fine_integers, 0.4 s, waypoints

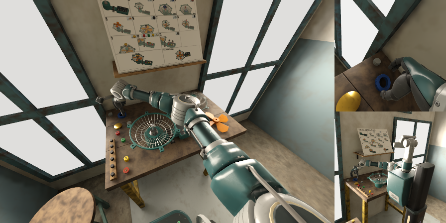R 683 62 37, 1 1 -100, 94 34 1, 68, tips 15 5 124, 24 88 125, 6 88 125, -10 40 66, -21 39 60. Base. Head -21 43. Camera 71 -31 497, 71 -26 -66, -36 -93 -2
68297,6244,3749,18054,25664,143,6781,1534,543,12438,2400,8812,12525,628,8837,12494,-979,4031,6576,-2105,3928,5951,0,0,0,-3638,7587

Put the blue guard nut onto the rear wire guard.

67737,6231,2762,17994,25781,95,6787,1540,552,12440,2397,8872,12522,627,8884,12490,-983,4022,6574,-2140,3945,5908,-2,-14,0,-3638,7587
